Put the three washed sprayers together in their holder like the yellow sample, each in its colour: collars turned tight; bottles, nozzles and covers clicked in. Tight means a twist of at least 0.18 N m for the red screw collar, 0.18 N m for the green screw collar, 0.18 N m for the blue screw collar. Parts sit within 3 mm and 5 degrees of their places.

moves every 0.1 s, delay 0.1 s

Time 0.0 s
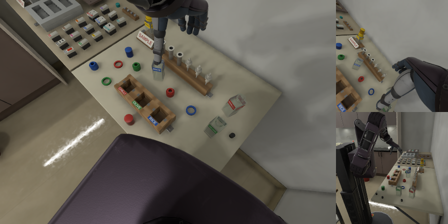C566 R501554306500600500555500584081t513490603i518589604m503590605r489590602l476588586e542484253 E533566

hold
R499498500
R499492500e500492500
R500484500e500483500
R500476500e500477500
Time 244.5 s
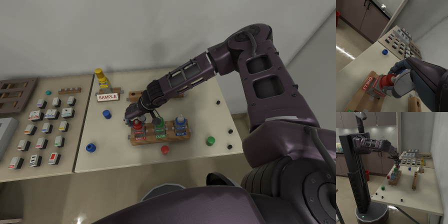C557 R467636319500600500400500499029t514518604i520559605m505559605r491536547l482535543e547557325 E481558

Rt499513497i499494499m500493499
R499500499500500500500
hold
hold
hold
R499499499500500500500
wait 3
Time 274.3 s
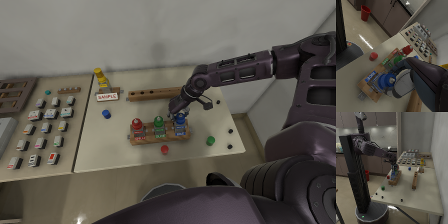C557 R511632324521598501402521498030t512518604i520561606m505560605r491535548l482534544e581554310 E481558

R500499501500557500500
R500500501500559500500e509520492
R500500501500561500500
R500500501500563500500
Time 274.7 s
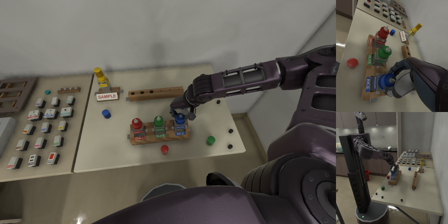C557 R511632324517598487424521561030t512518604i520561606m505560605r491535548l482534544e584558308 E481558

R500499501500563500500e483512511
R500500500500563500500e472497520
R500500498500563500500e458478528
R501500499500563499500t503514497m500494499r500501499l500501499e449463531
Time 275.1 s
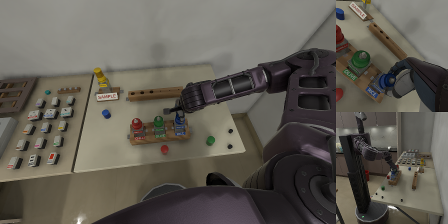C557 R511632324497598479507521597030t512518604i520561606m505560605r491535548l482534544e574560315 E481558

R502500499500559498500
R502499500500539498500e462472514
R501499499
R501499499499504499500
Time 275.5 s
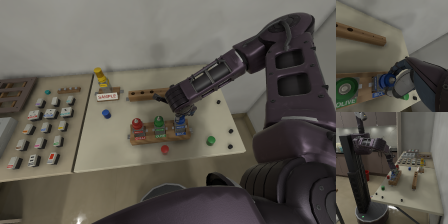C557 R512632324487598484557521579030t512518604i520561606m505560605r491535547l482535543e561550321 E481558

hold
hold
Rt502512497r500501500e497495501
R498499499500496500500t501506499i499497499m500498499
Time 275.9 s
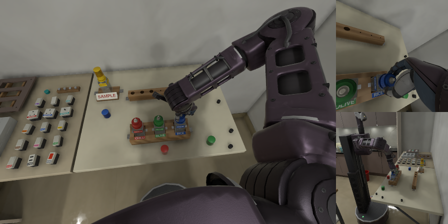C557 R512631324488598483559521578030t512518604i520561606m505560605r491535547l482535543e560548321 E481558

R498499499500477500500t500499500i500501500m500501500r500499500e505490498
R498500499500456500500t500497500i500503500m500503500r500499500
R498499499500445500500t499496500i500504500m500505500e529499488
R497500499500443501500t499494500i500506500m500506500r500500501l500499502e542514482
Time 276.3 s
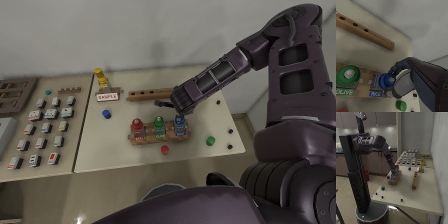C557 R511633324495598480523521595035t513515604i520563606m505562605r492535547l482535543e561547321 E481558

R497499499500443501500t500496500i500504500r500499505l500499504e545521478
R498499499500442500500t500498500r500499504e540519478
R498499499501442500500e533516480
R498499498501443501500r500500504l501499503e522509485
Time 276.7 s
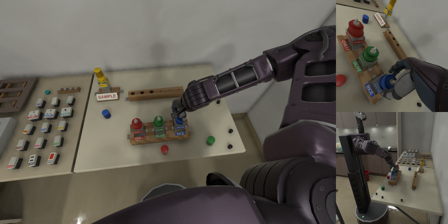C557 R511632324513598483441522577044t512511604i520568606m505567605r492534551l482534546e579553312 E481558

R498500498500444501500
R498500498500446500500r500500504
R499499499501448500500r500500502l500500502
R499499499501450500500e495498504
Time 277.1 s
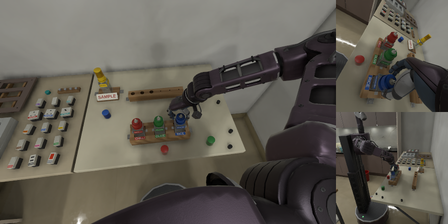C557 R511632324521598497404521516044t512511604i520568606m505567605r492534555l482533549e579550311 E481558

R499500498500450500500e495513504
R500500497499446500500
R500499497500443500500
R500499497500441500500
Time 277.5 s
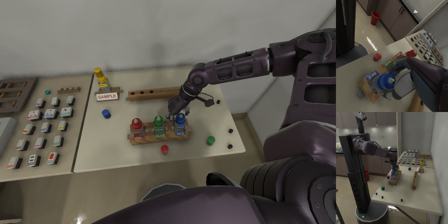C557 R511632324519598509412521457044t512511604i520568606m505567605r492534556l482533550e577553313 E481558

R500500497500441500500e476502514
R500500498500442500500
R501500499500442500500e473497513
R501500499500442500500
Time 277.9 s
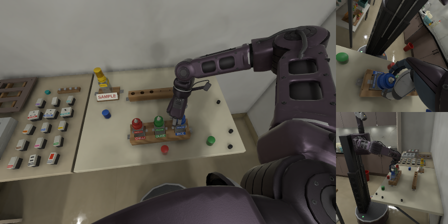C557 R511632324504598520481521404044t512511604i520568606m505567605r492534556l482533550e566554319 E481558

R501499499500442500500
R501500500500442500500
R501500500501442500500
R501500500501442500500
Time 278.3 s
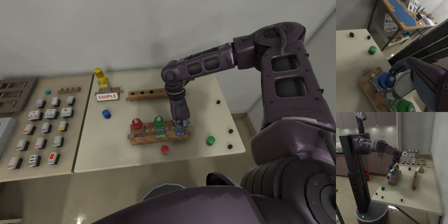C557 R511633324489598518548521415044t512511604i520568606m505567605r492534556l482533550e559555322 E481558

R500499500500443500500e464460506
R500499501500442500500e464456504
R500498501500453499500
R500499499500473500500
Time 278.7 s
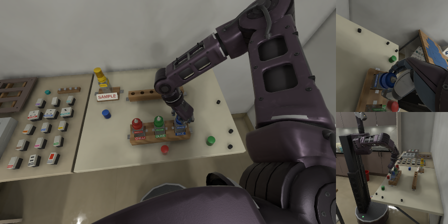C557 R512632324480598505594521475044t512511604i520568606m505567605r492534556l482533550e548543324 E481558

hold
hold
hold
hold
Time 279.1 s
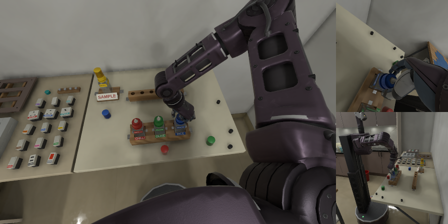C557 R511632324479598502597521489044t512511604i520568606m505567605r492534556l482533550e547542324 E481558

hold
R500500498t500505500i500495500m500495500
R501501498500501500500
Rt500505500i500495500m500495500
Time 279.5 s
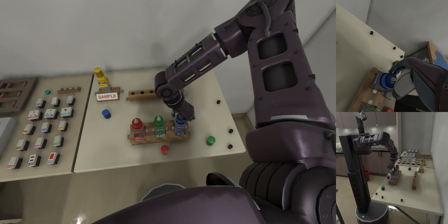C557 R512632324479598502597521488040t512513605i520565606m505565605r492534556l482533550e547542324 E481558

R500500498500502500500t500504500i500494500m500495500
R499499498500504499500t500504500i500494500m500495500
R499499499500510499500t500499500i500496500m500501500
R499500499500528500500t501506499i499498499m500499499
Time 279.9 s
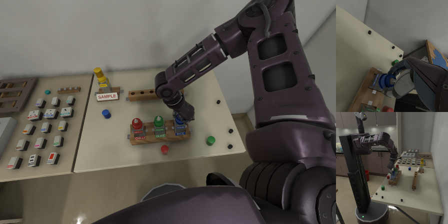C557 R512632324480598503597520484033t512515605i520560606m505561605r492534556l482533550e547542324 E481558

R499500498500548500500t501511498i499496499m500496499r500500498l500500498e510505499
R498500497500559500500t502515497i499495498m500493498l501500498
R497499498500562500500r500500497e518505497
R497499498500562500500i499493499m499491498l501501498
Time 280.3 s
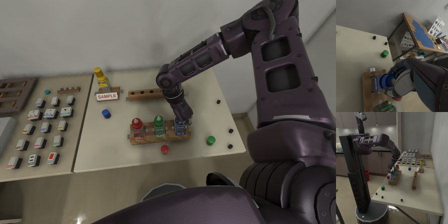C557 R512632324487598516559520422030t512518604i520560605m506562605r492534554l482533548e552545323 E481558

R497499499500562500500t501513497i499493499r500500498e531514493
R497500499500561500500r500500498l500500498e536518490
R498500499501561500500r500500498l500500498e538517487
R498500499500562500500
